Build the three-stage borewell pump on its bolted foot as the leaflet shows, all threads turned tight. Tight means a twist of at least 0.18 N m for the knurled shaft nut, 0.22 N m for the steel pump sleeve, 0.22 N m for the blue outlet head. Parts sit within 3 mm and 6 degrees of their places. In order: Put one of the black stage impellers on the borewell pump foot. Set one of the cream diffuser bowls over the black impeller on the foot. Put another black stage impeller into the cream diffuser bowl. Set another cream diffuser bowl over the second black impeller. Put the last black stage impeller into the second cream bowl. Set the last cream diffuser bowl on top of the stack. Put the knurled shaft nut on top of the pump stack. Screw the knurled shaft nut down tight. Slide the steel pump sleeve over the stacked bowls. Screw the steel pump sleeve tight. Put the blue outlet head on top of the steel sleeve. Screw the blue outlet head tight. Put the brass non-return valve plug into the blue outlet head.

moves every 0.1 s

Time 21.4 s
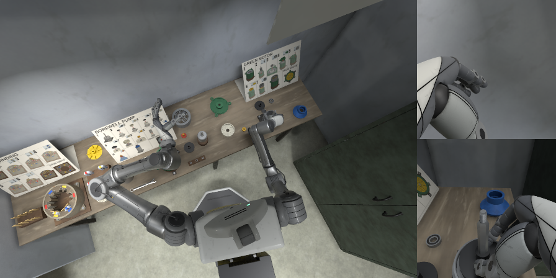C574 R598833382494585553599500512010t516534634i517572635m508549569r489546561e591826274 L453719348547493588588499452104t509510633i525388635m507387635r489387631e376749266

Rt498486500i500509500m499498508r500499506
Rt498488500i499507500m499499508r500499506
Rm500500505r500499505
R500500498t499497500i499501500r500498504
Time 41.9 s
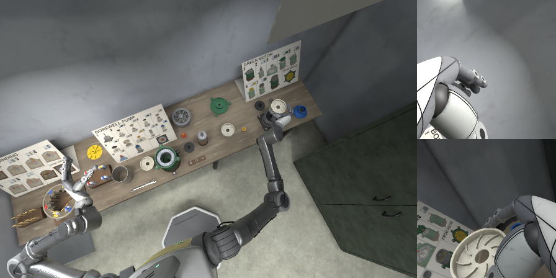C574 R599801382485550585599500517085t510499634i525601637m508599635r489547560e579791247 L363719288526493596596499473104t509510633i525388635m507387635r489387631e306750190

R499512500499500499500t494516501m499488499
R499512499t494516501
R499517498t494516500
R499522498t494516500e491511500
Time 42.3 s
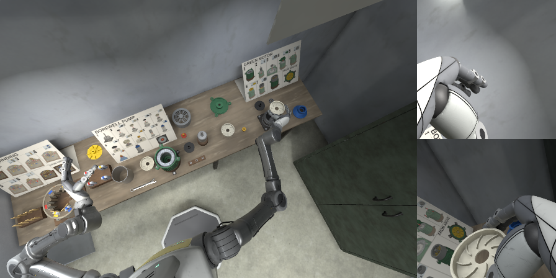C574 R598807382485551585599499517085t510499634i525601637m507599635r489547560e576794247 L363719287526493596596499474104t509510633i525388635m507387635r489387631e306750190

R500528498t494516500e489512501
R500531499t494515500e486514502
R499532499t494515500e484515502
R499530498t494516500e484514503
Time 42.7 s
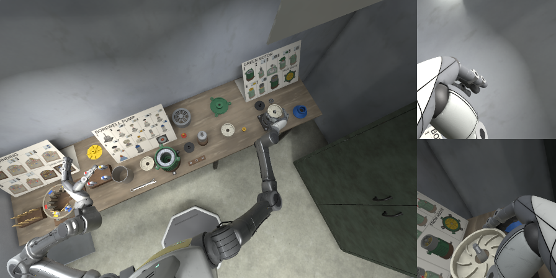C574 R599821382485551585598499517085t510499634i525601637m507599635r489547560e571799248 L363719288526493596596499473104t509510633i525388635m507387635r489387631e306750190

R499524498t493516501e486511503
R500518498t493516501i501500500e489508503
R499512498t493516501e492506503
R499509499t493516500e493504503
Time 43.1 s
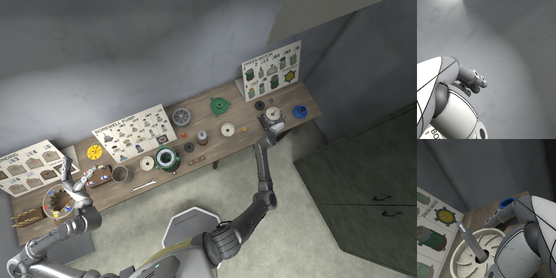C574 R598830382486551585599499517085t510499634i526601637m507599635r489547560e567803248 L363719287526493596596499473104t509510633i525388635m507387635r489387631e306750190

R500507499t493515500e494503503
R500507499t493515500e494503503
R500508498t493515500e494503503
R499506498t493517500i499497500m500486499e494503503
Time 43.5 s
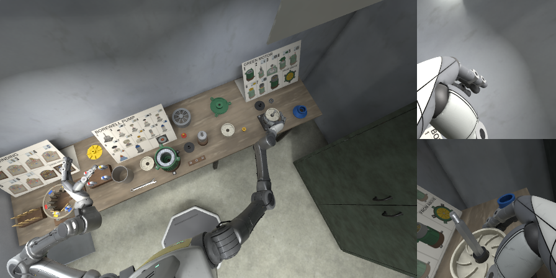C574 R598833382485551585599499517085t510499634i526601637m507599635r489547560e565804249 L363719287526493596596499474104t509510633i525388635m507387635r489387631e306750190

R499503498t493516500i499498500m500487499e496502502
Rt493517500i499498500m500486499e498501502
Rt493517500
Rt493517500
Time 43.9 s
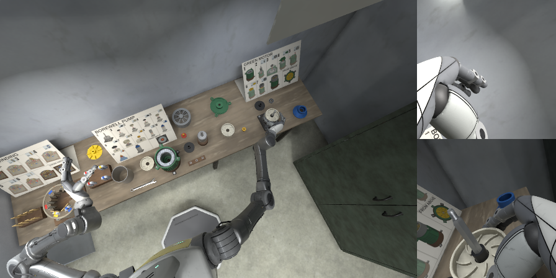C574 R598834382486551585599500517084t510499634i526600637m508599635r489547560e565805249 L363719287526493596596499473104t509510633i525388635m507387635r489387631e306750190

R500501500t495512500i500499500m499490499
Rt499503500m500497500
Rt500499500i500501500m500501500
hold
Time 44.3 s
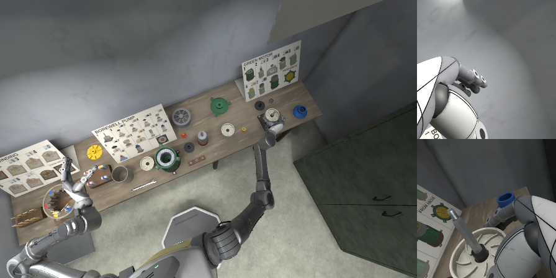C574 R598834382486551585599500517087t510497633i526601637m508600635r489547560e565805249 L362719287526493596596499473104t509510633i525388635m507387635r489387631e306750190

Rt500499500i500502500m500501500
Rm500501500
Rt500497500i500504500m500503500
Rt499494500i500505499m499509500r500498503
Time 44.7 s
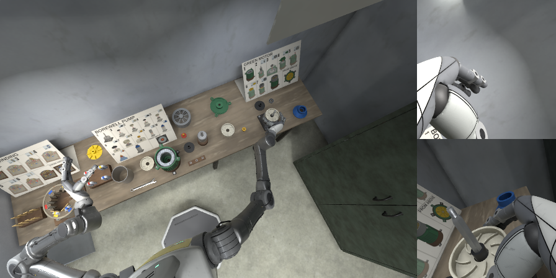C574 R598835382486551585599499517092t510495633i526605637m508602635r489547560e564805249 L363719287526493596596499474104t509510633i525388635m507387635r489387631e306750190

Rt499493500i500506499m499511500r500497507
Ri500505499m499509500r500497507
Rt500499500i500504499r500499506
Ri500502499r500500504
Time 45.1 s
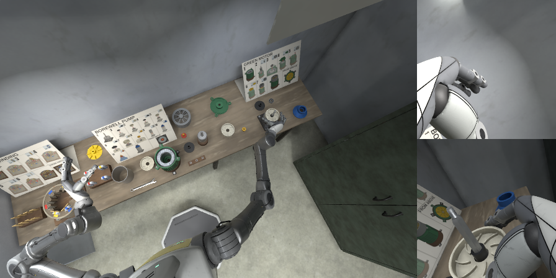C574 R598835382486551585599499517103t509489633i526610636m507613635r489543568e564805249 L363719287526493596596499473104t509510633i525388635m507387635r489387631e306750190

R500497496r500500503
R502492488r500500502
R503486479i500504499
R504482471
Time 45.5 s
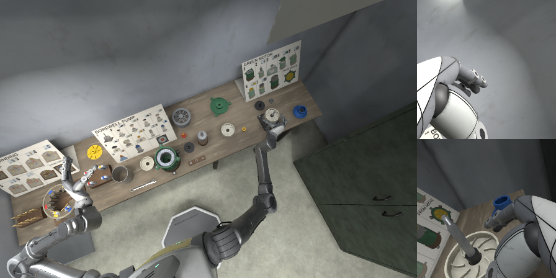C574 R599831376486551585599499517103t509490633i526609636m507613635r489544571e567805244 L363719288526493596596499473104t509510633i525388635m507387635r489387631e306750190

R502481467e522496467
R495484466500498500500e520496466
R485489466500496500500e515498465
R471495466500494500500e509502464
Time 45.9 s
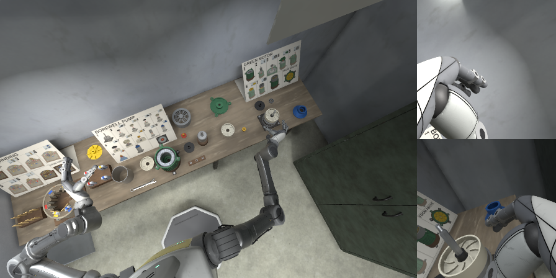C574 R595826363483551584598499520103t509490633i526612635m507613635r489544571e575804230 L363719287526493596596499473104t509510633i525388635m507387635r489387631e306750190

R459501464500493500500e504505464
R452504464499492500500e500507465
R450505466499491500500e498507468
R448506468499490500500e496507471
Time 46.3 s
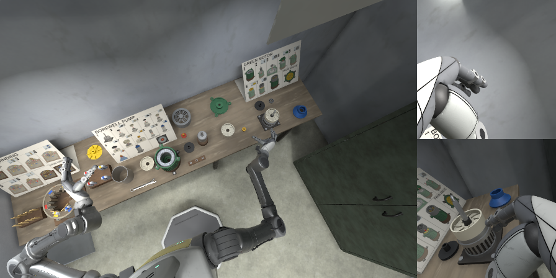C574 R576828349475553581595499530103t509490633i526612635m507613635r489544571e576806215 L363719287526493596596499473104t509510633i525388635m507387635r489387631e306750190

R446505469499490500500e495507474
R445505471499490500500e493507478
R444506473499490500500e491508481
R443506475500490500500e490508485
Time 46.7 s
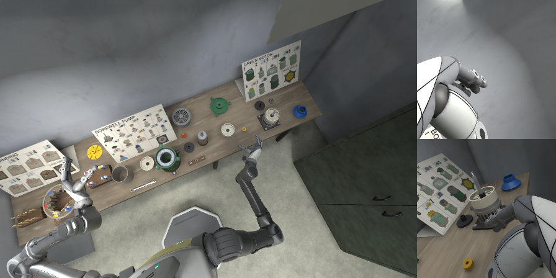C574 R553830337465554576591499543103t509490633i526612635m507613635r489544571e573809205 L363719287526493596596499474104t509510633i525388635m507387635r489387631e306750190

R443506477500491501500e489509489
R442505479499491501500e487510493
R441506481499490500500e485511497
R440506484499490500500e484512501
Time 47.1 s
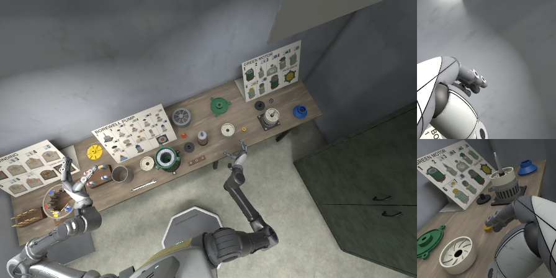C574 R528833329456555571585499553103t509490633i526612635m507613635r489544571e567814201 L362719287526493596596499474104t509510633i525388635m507387635r489387631e306750190

R440506486499490500500e483513505
R440505488499491500500e481513508
R440505490499491500500e479513511
R440504493499490500500e478514514
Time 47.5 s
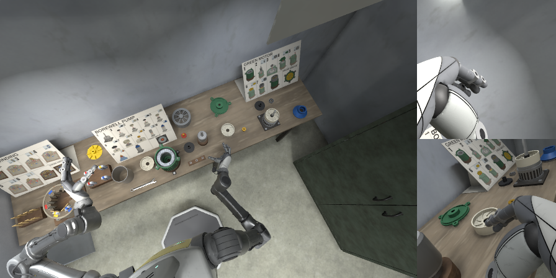C574 R503835325448556564578500563103t509490633i526612635m507613635r489544571e559819204 L362719287526493596596499474104t509510633i525388635m507387635r489387631e306750190

R441505494499490500500e477514516
R444505495499491500500e477512517
R449504496500492500500e478510516
R462503497500494500500e483507513
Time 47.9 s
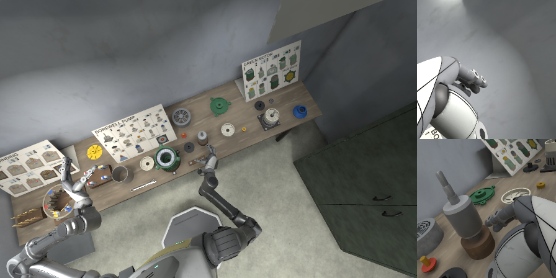C574 R480837324441557557570499572103t509490633i526612635m507613635r489544571e549825210 L362719287526493596596499474104t509510633i525388635m507387635r489387631e306750190

R475502498500496500500
R489500499
hold
hold
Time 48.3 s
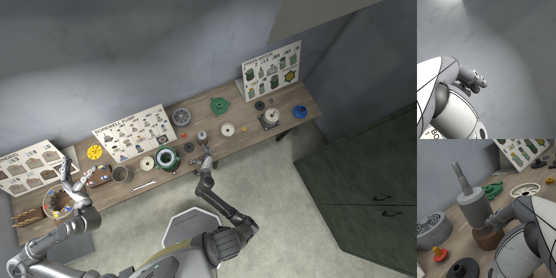C574 R475838323440557556568499573103t509490633i526612635m507613635r489544571e545826212 L362719287526493596596499473104t509510633i525388635m507387635r489387631e306750190

R501500499
hold
Ri499500500m499498500
Ri497500500m498479498
Ri494500499m498453483
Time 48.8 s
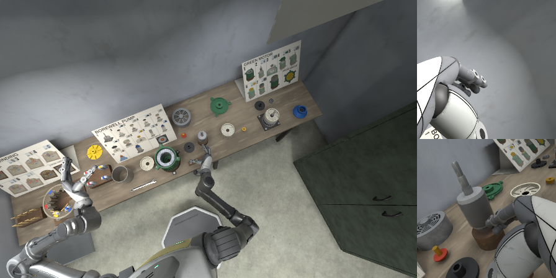C574 R475838323440557556568500573100t509490633i524612635m506600635r489544571e545826212 L362719287526493596596499474104t509510633i525388635m507387635r489387631e306750190

Ri492500499m500441458
Rm501457454
Rm502481467
Rm501496486
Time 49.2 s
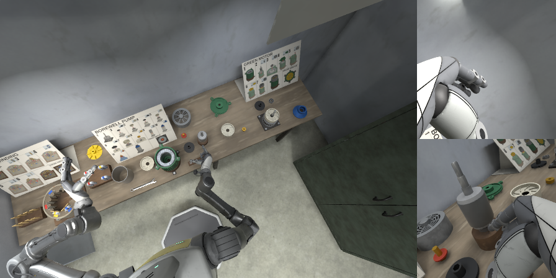C574 R475838323440557556568500573071t509490633i517608636m507547587r489544571e545826212 L362719287526493596596499473104t509510633i525388635m507387635r489387631e306750190

Rm500498493
Rt500503501i499503499m500500495
Rt501506501i499499500m500500496
Rt501509501i499496500
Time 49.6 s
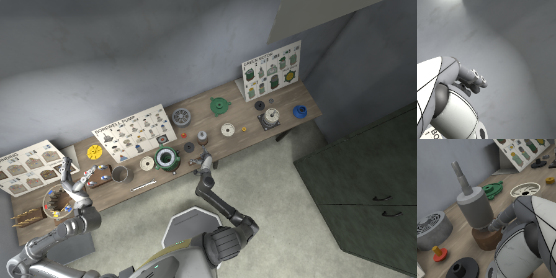C574 R475838323440557556568500573066t509494634i516606636m507547581r489544571e545826212 L362719287526493596596499473104t509510633i525388635m507387635r489387631e306750190

Rt502510500i500492500
Rt501510500i500495499
Rt501509500
Rt501510500i500496499
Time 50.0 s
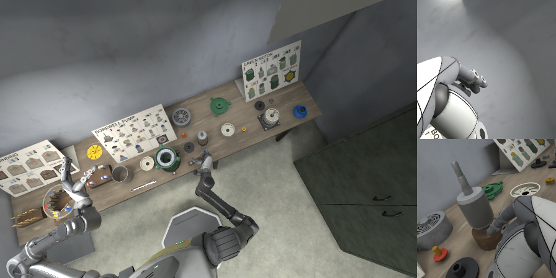C574 R475838323440557556568500573050t511506634i516598636m507547580r489544571e545826212 L362719287526493596596499473104t509510633i525388635m507387635r489387631e306750190

Rt502510500i500493500
Rt501510500i500490500
Rt501509500i500490500
Rt501509500i500490500
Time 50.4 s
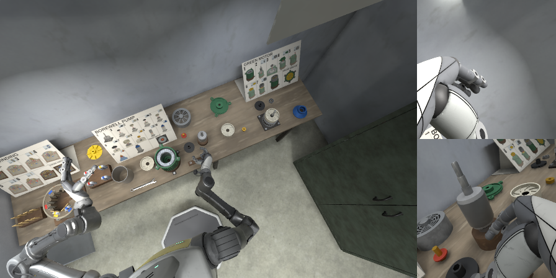C574 R475838323440557556568500573033t513517634i516587636m507547580r489544571e545826212 L362719287526493596596499473104t509510633i525388635m507387635r489387631e306750190

Rt501508500i500490500
Rt499498500i500498500
Rt500503499i501493499m500500499r500500499
Rt500498500i500497500m500501500r500500501
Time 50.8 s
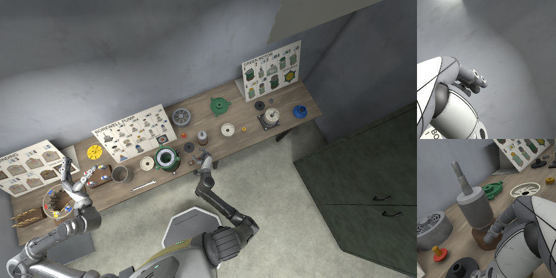C574 R475838323440557556568500573025t514521634i517579635m507547580r489544571e545826212 L362719287526493596596499473104t509510633i525388635m507387635r489387631e306750190

Rt501503500i500496500m500500501
Rt500501500i500498500m500500501r500500501
Rt501509499i501491498m500500498r500500498
Rt500501500i500499500m500500499r500500499
Rt500502500i500498500
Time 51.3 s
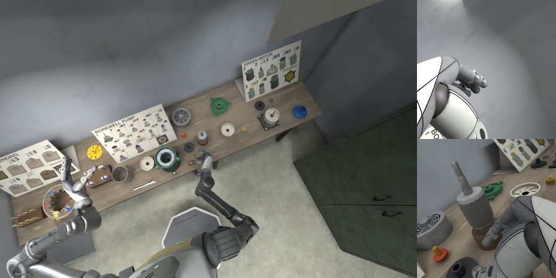C574 R475838323440557556568500573017t515527634i517573635m507547579r489544570e545826212 L362719287526493596596499473104t509510633i525388635m507387635r489387631e306750190

Rt500498501i499504501m500500501r500500501
Rm500500501
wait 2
R497502503
R492508508
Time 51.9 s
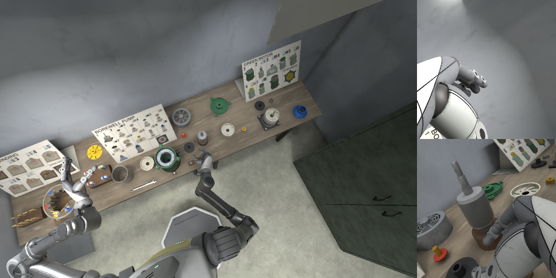C574 R475838324440557556568500573021t514525635i516576636m507547580r489544571e545826212 L362719287526493596596499473104t509510633i525388635m507387635r489387631e306750190

R486513513
R483516516499499500500
R482517516e483504518
R483517515e483504517
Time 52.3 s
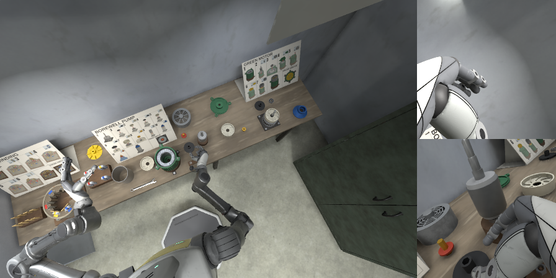C574 R468845330439558555567500574021t514525635i516576636m507547580r489544571e538828218 L362719287526493596596499474104t509510633i525388635m507387635r489387631e306750190

R486514513e484503514
R489510510e487502510
R491507508e489501509
R493507506e490502507
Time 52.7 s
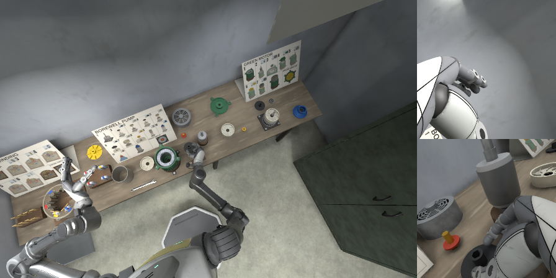C574 R463850335439558555567500574021t514525635i516576636m507547580r489544571e533829222 L362719287526493596596499474104t509510633i525388635m507387635r489387631e306749190

R495505504e493501506
hold
hold
R501500499
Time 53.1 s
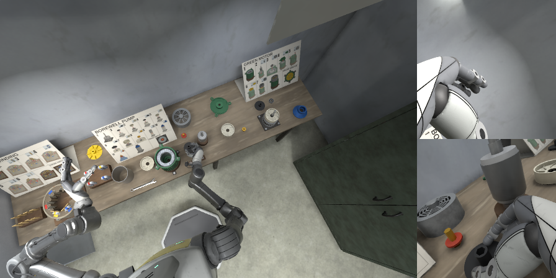C574 R461851336439557555567500574020t514525635i516576636m507547580r489544571e531829223 L362719287526493596596499473104t509510633i525388635m507387635r489387631e306750190

hold
hold
R501500500t500500499
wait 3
Rt500499500i500499500
Rt501502501i500496500
Rt501503501i500494500
Ri500494500
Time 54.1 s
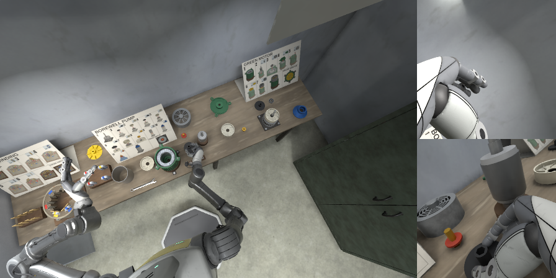C574 R461852336439558555567500574017t515526634i517572636m507547580r489544571e531829223 L362719287526493596596499473104t509510633i525388635m507387635r489387631e306750190

Rt501505500i500494500
Rt501506500i500494500
Ri500494500
Rt501505500i500499500
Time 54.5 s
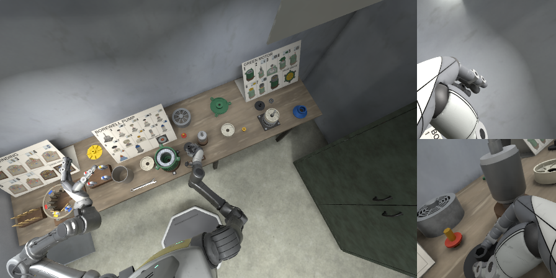C574 R461852337439558555567500574009t515531635i516567636m507547580r489544571e531829223 L362719287526493596596499473104t509510633i525388635m507387635r489387631e306750190

Rt500501499i500497499
Rt500507498i501492497m500500499r500500499
Rt501511497i502486496m500500496r500500497
Rt501509498i502491498
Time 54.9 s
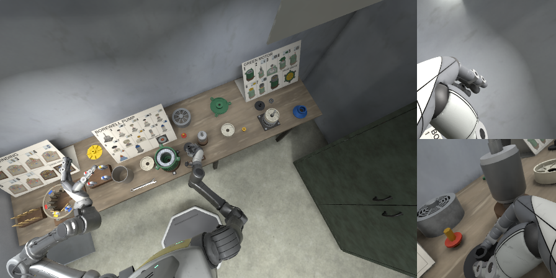C574 R461852337439558555567500574008t515532634i517565635m507547578r489544569e531829223 L362719287526493596596499473104t509510633i525388635m507387635r489387631e306750190

Rt500507498i501493498m500500496r500500497
R501494499t501507498i501494498m500500497r500500497
R501485499500501500500t501507498m500500497r500500497
R502473497500504500500t501507498m500500497r500500497
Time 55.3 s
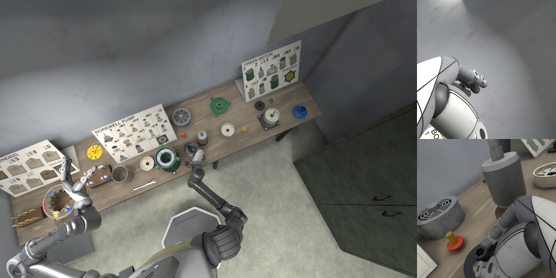C574 R462848336440558555568500573008t515532634i517565635m507547574r489544566e531829224 L362719287526493596596499473104t509510633i525388635m507387635r489387631e306750190

R503462494500508500500e491502502
R504452491500512500500t501508498i501493498m500500497r500501498e483503502
R504444489500515500500t501509498i501491498m500500497r500501498e472505504
R505440488500517500500t501511498i501490497m500500497r500501498e473502516
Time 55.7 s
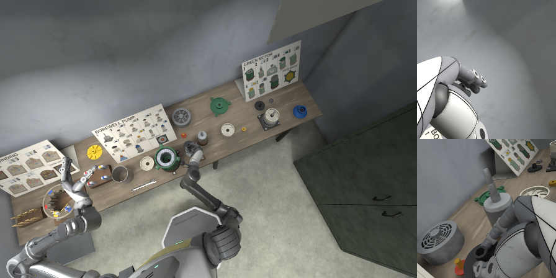C574 R464828333450558565580501560008t516532634i517565636m507548570r489545563e525831224 L362719287526493596596499473104t509510633i525388635m507387635r489387631e306750190

R507440489500517500500t501512497i502488496m500501497r500501498e475499526
R512442493501517500500t501514497i502487496r500501498e476496531
R517448498501516500500t501515496i502486495e477494533
R523455504500514500500t501515496r500501499e481493532
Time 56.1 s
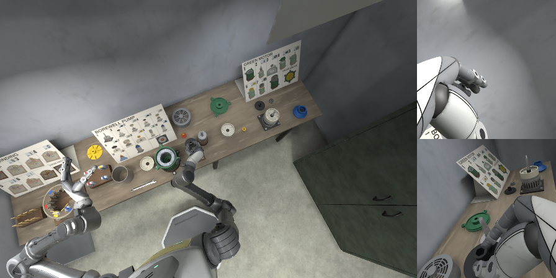C574 R470806331466557575591501541008t516532634i517565635m507549568r489546561e516830235 L362719287526493596596499474104t509510633i525388635m507387635r489387631e306750190

R530461510500513499500t501515496e486491530
R538469517500512499500t501515496e496490528
R545475523500511500500t501515496e496492521
R549482526500510500500t501513496i502488496e497495515
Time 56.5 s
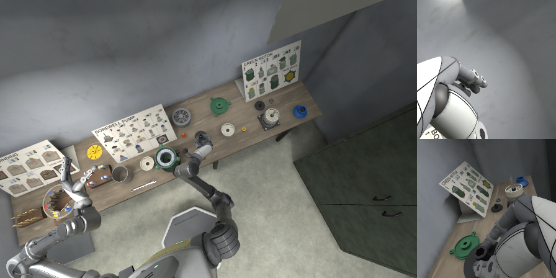C574 R486794339478558579597501526008t516532634i517565635m507549568r489546561e513826245 L362719287526493596596499473104t509510633i525388635m507387635r489387631e306749190

R552486527500509500500t501514496i502487496e506494515
R555490527501508500500t501515496e517492516
R557493526501508500500t501515496e523492514
R557497524501508499500t501515496i502486495e524492511
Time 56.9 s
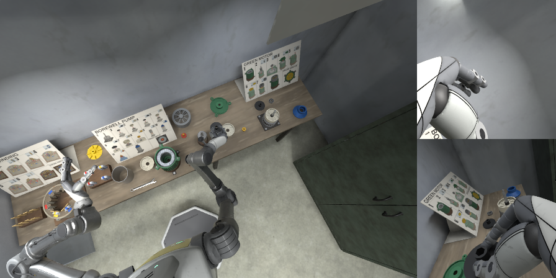C574 R508791350487558581599501515008t516533634i517565636m507549568r489546561e519824251 L362719287526493596596499473104t509510633i525388635m507387635r489387631e306750190

R557501523501508499500t501514496e525492508
R558504522500507500500t501514496e526492505
R558506521500506500500t501514496e526492504
R559507521501507500500t501514496e525492503
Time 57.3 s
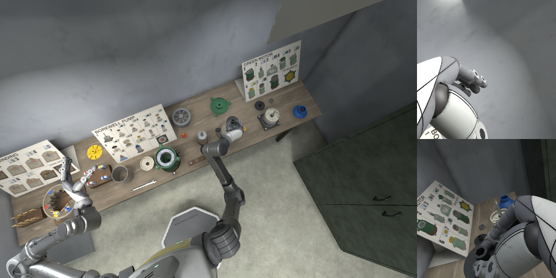C574 R532793359494558581600501506008t516532634i517565635m507549568r489546561e529821253 L362719287526493596596499473104t509510633i525388635m507387635r489387631e306749190

R559507521501507500500t501514496e523491504
R559507520501507499500t501514496e522490506
R559508520500507499500t501514496e521489507
R559509520500507500500t501514496e520488508
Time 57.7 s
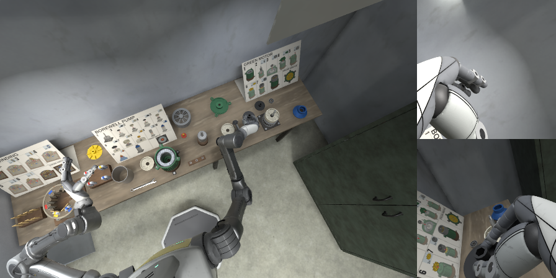C574 R557797368502558582600500497008t516532634i517565635m507549568r489546561e539817254 L362719287526493596596499473104t509510633i525388635m507387635r489387631e306750190

R558508519501507500500t501514496e518487509
R558510519501507500500t501514496e517487510
R558510519500507499500t501515496e515485513
R556510518500507499500t501515496e513483514
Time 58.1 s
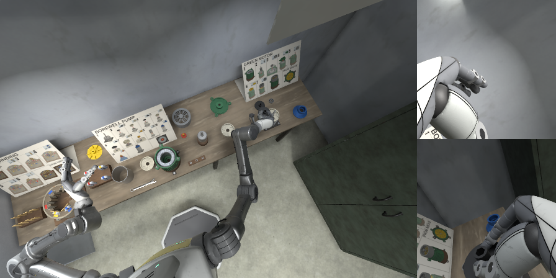C574 R581801376510558581599500488008t516532634i517565635m507549568r489546561e546811258 L363719287526493596596499473104t509510633i525388635m507387635r489387631e306750190

R552510516501507500500t501514496e512483515
R543508512501506500500t501515496
R531505508500504499500t501515496
R518501504500503499500t501515496
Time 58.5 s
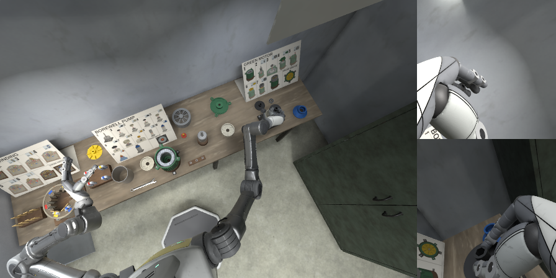C574 R597805381516558580598500481008t516532634i517565635m507549568r489546561e551805263 L363719288526493596596499473104t509510633i525388635m507387635r489387631e306749190

R508500501t501515496
Rt501512496i502488496
R499498499501500500500t500508498i501493498
R499498498t501507498i501494498m500500501
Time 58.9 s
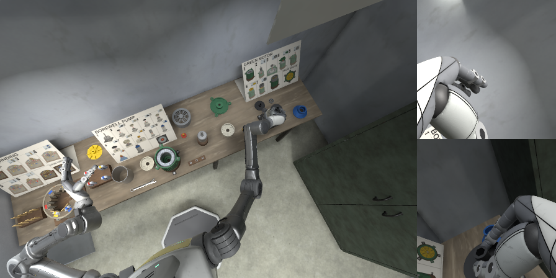C574 R598805382516557580598500480009t515532634i517565635m507549568r489546561e551804264 L363719287526493596596499473104t509510633i525388635m507387635r489387631e306749190

Rt501507498r500500501
Rt501507498m500500502
Rt501507498
hold
R499497498
R498497498
